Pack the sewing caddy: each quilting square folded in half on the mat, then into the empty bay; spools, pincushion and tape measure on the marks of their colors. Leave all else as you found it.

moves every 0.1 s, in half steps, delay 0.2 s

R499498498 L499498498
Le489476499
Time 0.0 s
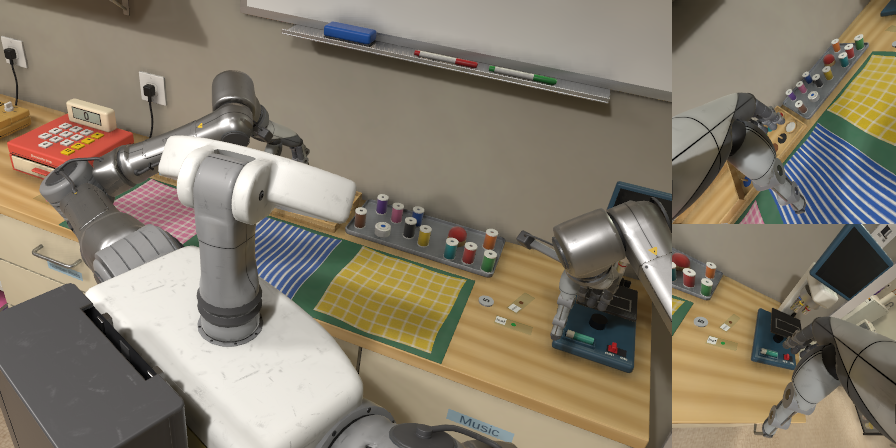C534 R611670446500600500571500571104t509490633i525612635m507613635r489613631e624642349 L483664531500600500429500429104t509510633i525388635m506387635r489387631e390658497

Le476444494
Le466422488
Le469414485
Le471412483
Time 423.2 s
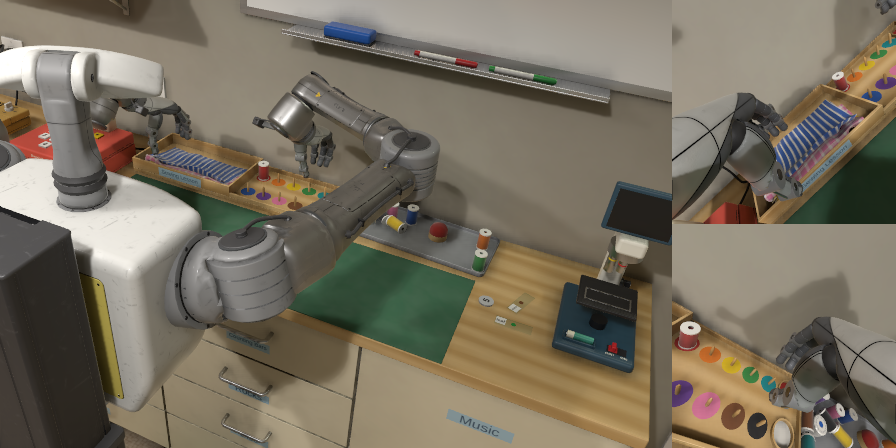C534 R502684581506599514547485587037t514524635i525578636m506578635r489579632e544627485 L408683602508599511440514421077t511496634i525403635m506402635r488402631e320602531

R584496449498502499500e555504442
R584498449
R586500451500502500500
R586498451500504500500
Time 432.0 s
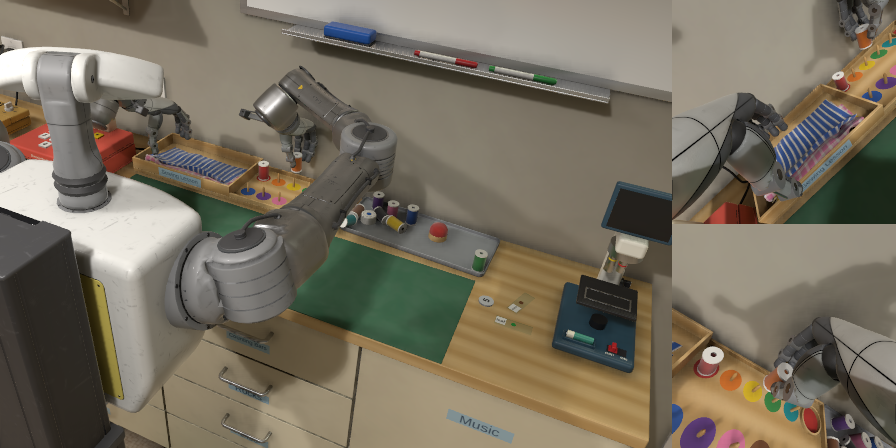C534 R483688601506599510545488589020t516532634i526568636m507569635r489562631e519631500 L408683602508599511440514421077t511496634i525403635m506402635r488402631e320602531

R468520510t500514496
R486512504t500513496
R498504499t500513496
Rt500513496
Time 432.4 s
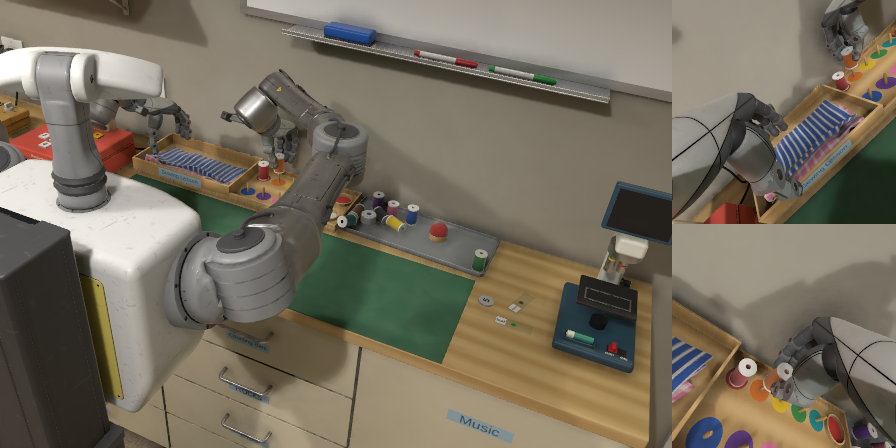C534 R475693605507599511544488589020t516532634i526568636m507569635r489562631e510633504 L408683602508599511440514421077t511496634i525403635m506402635r488402631e320602531

Rt500514496
Rt500514496
Rt500514496
Rt500514496
R503496497t500514496
Rt500514496
Rt500514496
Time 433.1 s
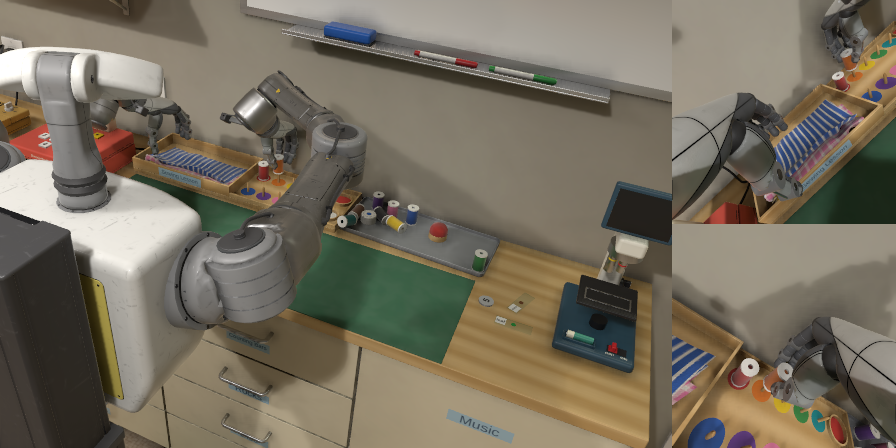C534 R476693605507599511544487589020t516532634i526568636m507569635r489562631e511633503 L408683602508599511440514421077t511496634i525403635m506402635r488402631e320602531

Rt500514496
Rt500514496
R499500496t500514496m500495498
R499504496t500514496
R499508496t500514496
R501508498t500514496
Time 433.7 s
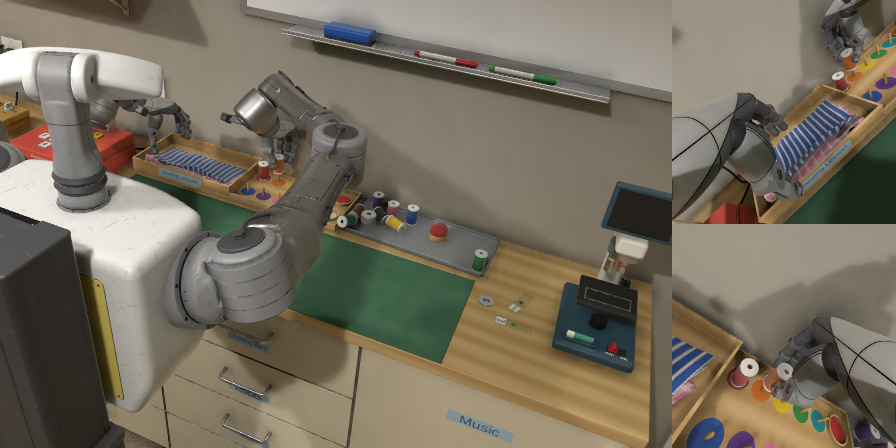C534 R476694605507599511544487589020t516532634i526568636m507568635r489562631e510634503 L408683602508599511440514421077t511496634i525403635m506402635r488402631e320602531

R501508498t500514496
R501508496t500514496
R501508496t500514496
R501508498t500514496
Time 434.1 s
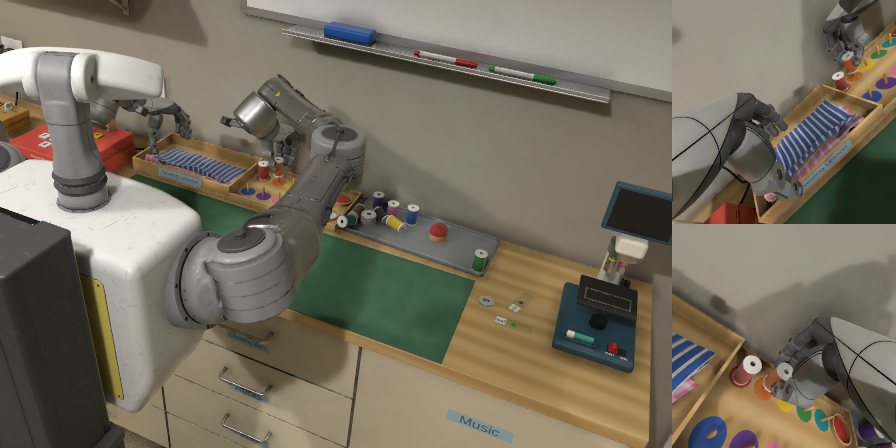C534 R476696604507599511544487589020t516532634i526568636m507568635r489562631e510635504 L408683602508599511440514421077t511496634i525403635m506402635r488402631e320602531

R501510498t500514496
R501510496t500514496
R501510496t500514496
R501508496t501514496
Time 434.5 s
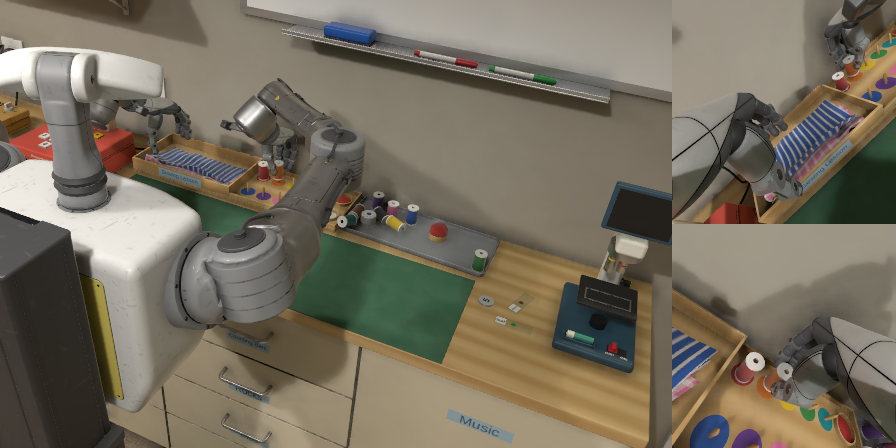C534 R476698605506599511544487589020t516532634i526568636m507568635r489562631e510636504 L408683602508599511440514421077t511496634i525403635m506402635r488402631e320602531

R501508498t501514496
R501508498t501514496
R501506496t501514496
Rt501514496
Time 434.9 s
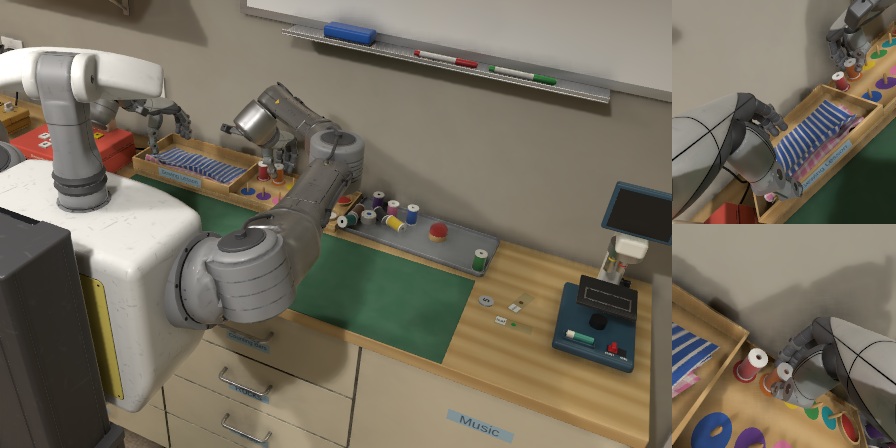C534 R476700605506599511544487589020t516532634i526568636m507568635r489562631e510637504 L408683602508599511440514421077t511496634i525403635m506402635r488402631e320602531

Rt501514496
R499498498t501514496
Rt501514496
Rt501514496
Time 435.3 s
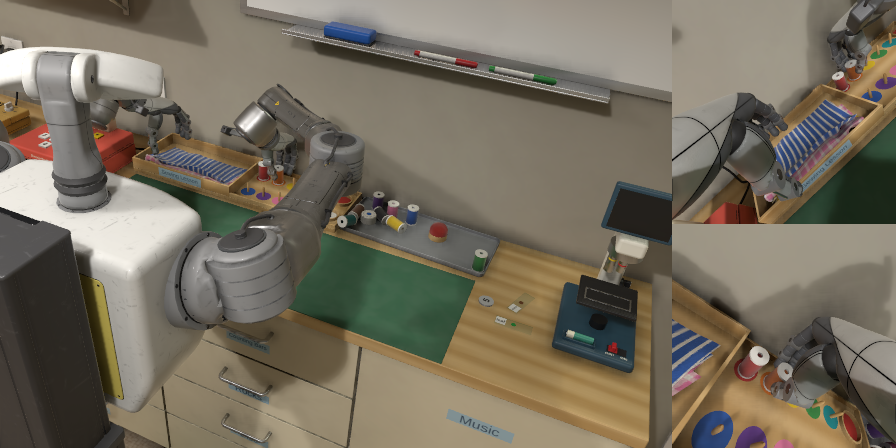C534 R476701604507599511544487589020t516532634i526568636m507568635r489562631e510638504 L408683602508599511440514421077t511496634i525403635m506402635r488402631e320602531

Rt500507498i499496499m500498499
Rt500500499i500499500m500499500
Rt500499500i500501500m500501500r500501500
hold
R501498496t500499500i500501500m500501500r500502500
Ri500501500m500501500r500502500
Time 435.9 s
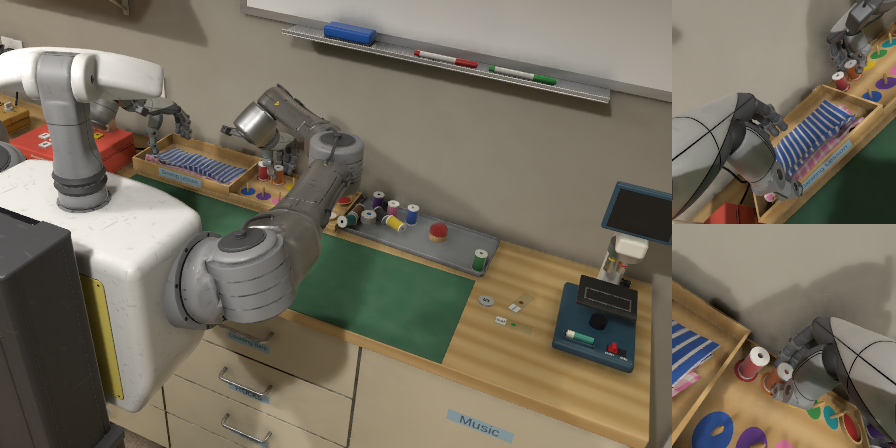C534 R476701605506599511544487589023t515530634i526570636m507570635r489563631e509638504 L408683602508599511440514421077t511496634i525403635m506402635r488402631e320602531

Rt499496500i500505500m500505500r500506500
Rt499493500i499510499m500510500r500510500
Rt499494500i499507499m500507500r500513500
Rm500503500
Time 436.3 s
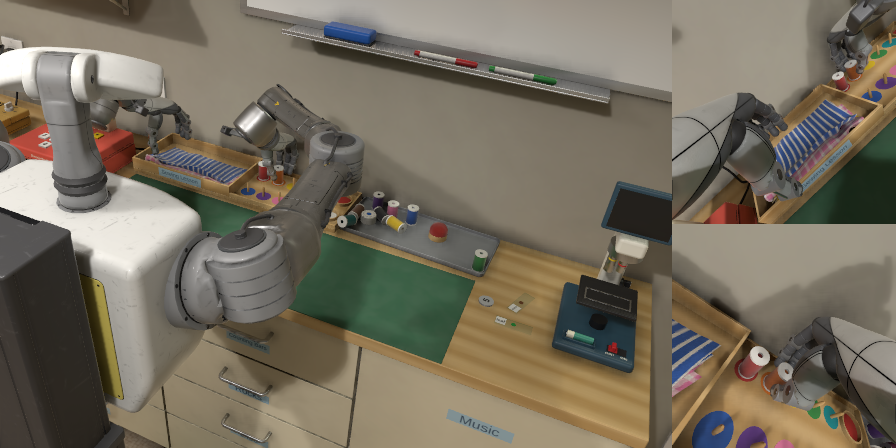C534 R476701604506599511544487589028t515528634i526573636m507573635r489567631e510638504 L408683602508599511440514421077t511496634i525403635m506402635r488402631e320602531

Rt500499500
hold
Rm499500500
hold
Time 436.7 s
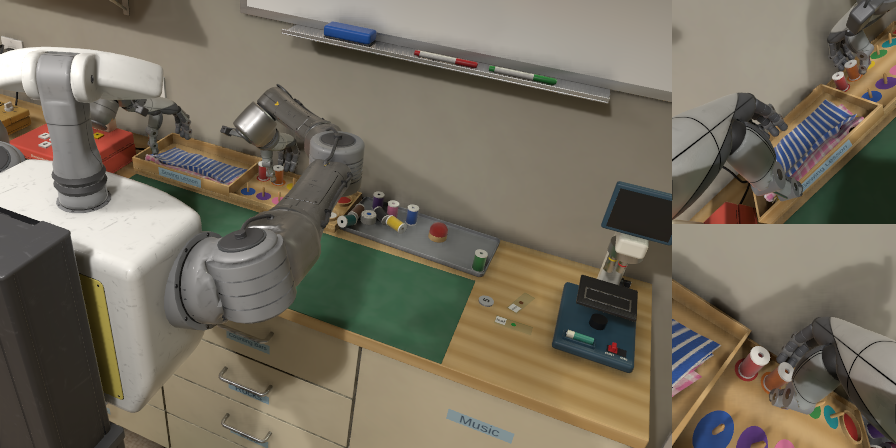C534 R476701604507599511544487589038t514523634i525578635m506577635r489578631e510638504 L408683602508599511440514421077t511496634i525403635m506402635r488402631e320602531

hold
R501482498
R503466497
R508446492
R519438485m500502500
R540444471m501501500e547480484
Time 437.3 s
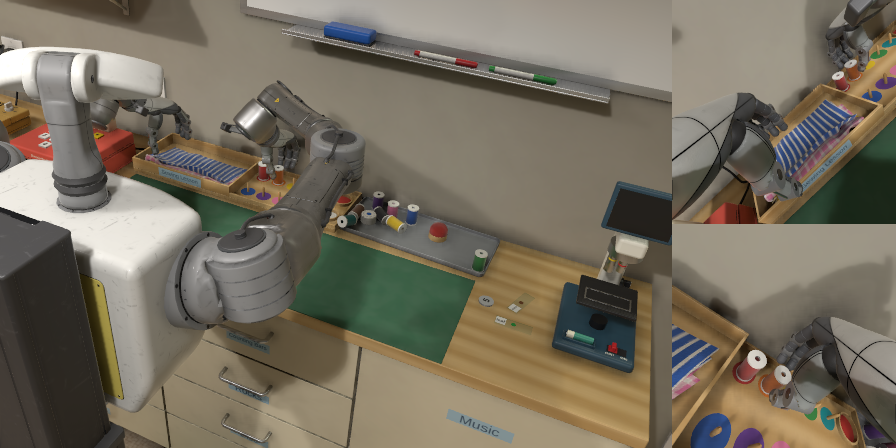C534 R476696604507599511544487589038t514523634i525578635m506577635r489578631e511634503 L408683602508599511440514421077t511496634i525403635m506402635r488402631e320602531

R562460459500502500500
R572476452499506502500
R576486449499512504500
R577490447502518506500
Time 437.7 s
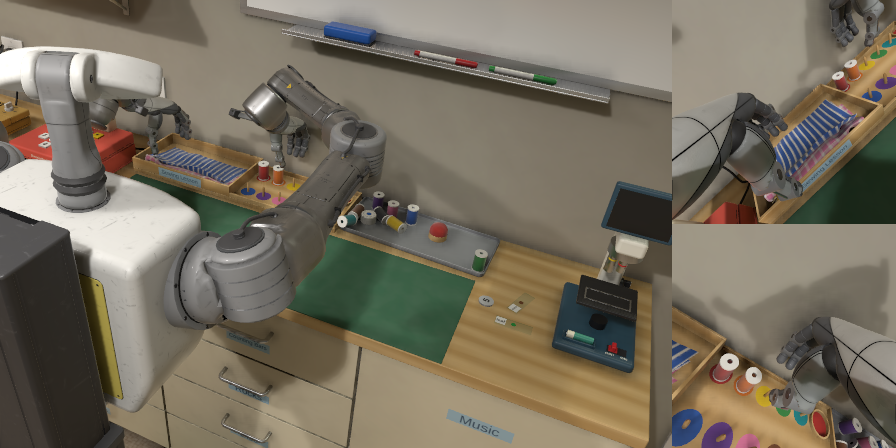C534 R487686597506599512546487588039t514523634i525578635m507578635r489578631e525629498 L408683602508599511440514421077t511496634i525403635m506402635r488402631e320602531

R577494447502522506500
R576496449500524508500
R577496453500526508500
R579498455502528508500
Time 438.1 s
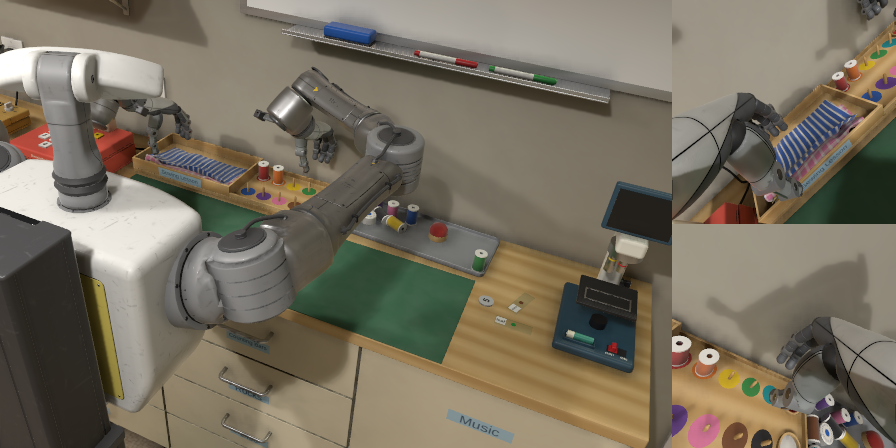C534 R501684588504599513557487581039t514523634i525578635m507578635r489578631e539628489 L408683602508599511440514421077t511496634i525403635m506402635r488402631e320602531

R580500457502528508500
R579500461502526506500e537512468
R576500468502526506500
R574502475502526506500
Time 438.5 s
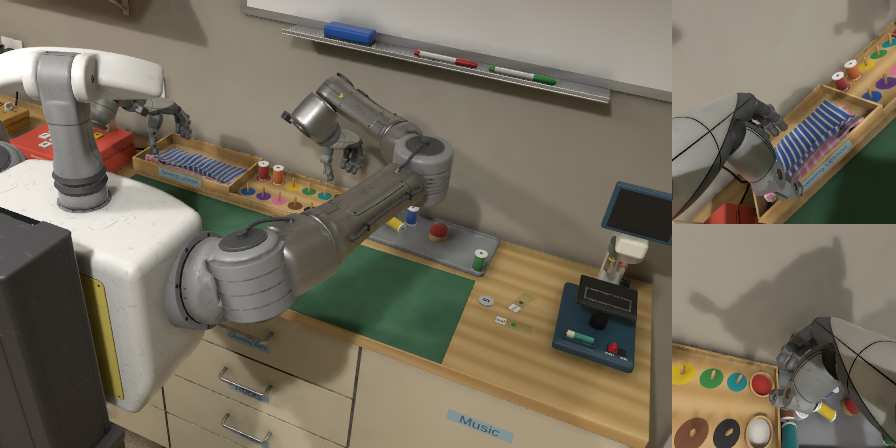C534 R520684578501599515574490567039t514523634i525578635m507578635r489578631e549628480 L408683602508599511440514421077t511496634i525403635m506402635r488402631e320602531

R571502478502526506500
R571502480502526506500
R577504480503526505500
R582508483503524505500
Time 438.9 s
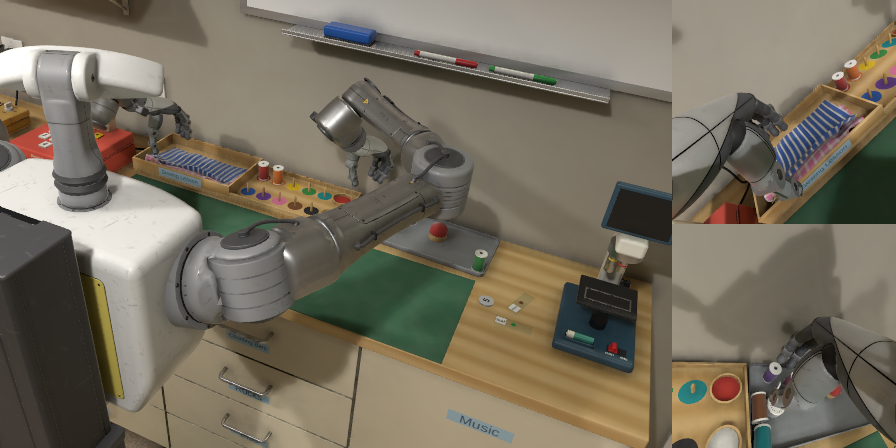C534 R533685574499599516585492553039t514523634i525578635m507578635r489578631e555628474 L408683602508599511440514421077t511496634i525403635m506402635r488402631e320602531

R587510484503522503500
R583522485501514502500
R575536485
R551552489
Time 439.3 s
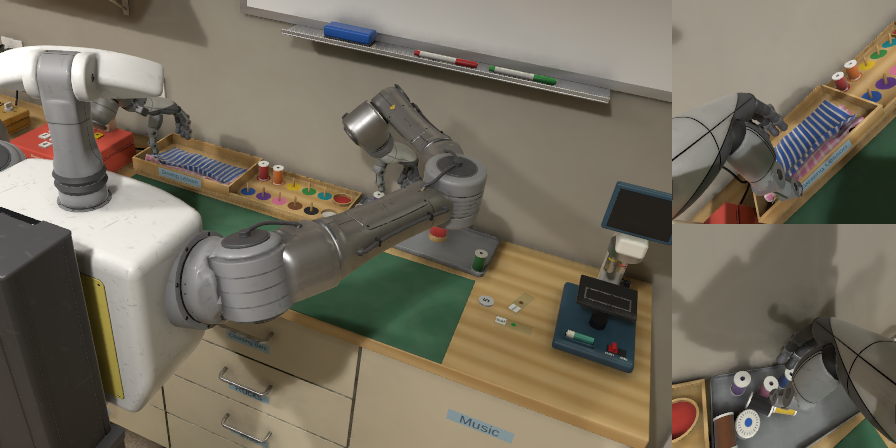C534 R551687571499598518592495538039t514523634i525578635m507578635r489578631e559630469 L408683602508599511440514421077t511496634i525403635m506402635r488402631e320602531

R529562492502500499500
R512554497
R501538498
R499520498
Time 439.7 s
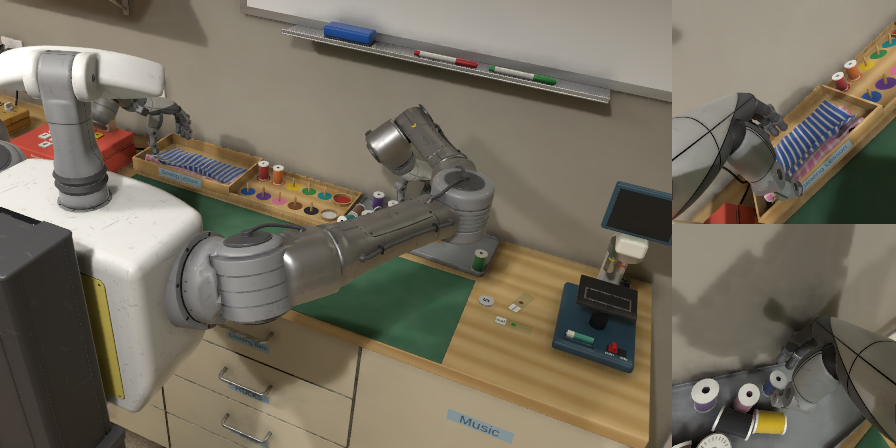C534 R561699569498598518593495537039t514523634i525578635m507578635r489578631e560636467 L408683602508599511440514421077t511496634i525403635m506402635r488402631e320602531

R499506496
hold
hold
hold
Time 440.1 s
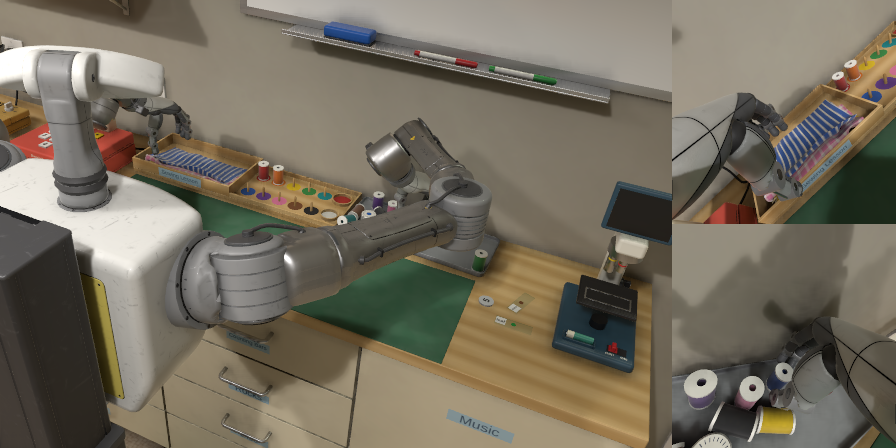C534 R561703569499598518593495537039t514523634i525578635m507578635r489578631e560637467 L408683602508599511440514421077t511496634i525403635m506402635r488402631e320602531

hold
hold
R498498499
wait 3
Rt500503500i500498500m500497500r500496500
Rt501507500i500495500m500493500r500493500
Rt502510500i500491500m500490500r500490500
